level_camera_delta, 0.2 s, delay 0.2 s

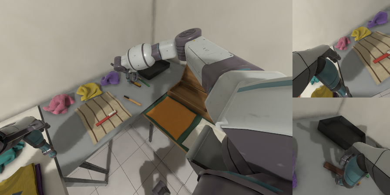R -129 575 732, -1 100 0, 63 0 77, 40, tips 21 28 153, 30 88 154, 5 88 154. L -394 400 136, 0 100 1, 70 1 -71, 119, tips 22 14 152, 30 -130 154, 6 -130 154. Base. Head -45 48. Camera 1406, 0 74 67, 100 0 0

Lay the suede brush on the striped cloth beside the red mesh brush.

R499504500500500500501t500500500i500500500m500500500 L500500500 B500500500
